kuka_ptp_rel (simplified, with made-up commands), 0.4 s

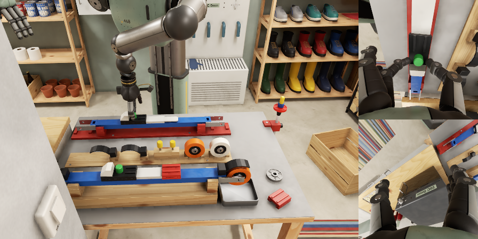R joints -24 146 35 99 -77 47 44, 503 -319 450, 0 0 -100, 0 100 0, 126, tips 0 -75 145, 23 74 147, 0 74 147, -23 74 147. L joints 99 24 -116 127 -67 -7 38, 364 95 107, -1 0 -100, 88 48 -1, 31, tips 0 25 144, 23 -88 140, 0 -24 146, -23 -88 140. Torso joints 832. Base. Camera 1117 718 768, -71 -38 -59, -46 89 -2

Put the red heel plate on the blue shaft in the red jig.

R: PTP_REL {A1 0.09, A2 0.13, A3 0.05, A4 -0.05, A5 -0.10, A6 0.13, A7 -0.01}
L: PTP_REL {A1 5.28, A2 4.83, A3 1.22, A4 3.94, A5 -1.45, A6 4.75, A7 6.12}
L: GRIP(37.6)
L: SET_thumb({thumb_x 0.0, thumb_y -1.1, thumb_z -0.2})
L: SET_index({index_x 0.0, index_y -6.7, index_z -4.7})
L: SET_middle({middle_x 0.0, middle_y -1.2, middle_z 0.3})
L: SET_ring({ring_x 0.0, ring_y -6.7, ring_z -4.7})
SET_torso({t1 -0.9})
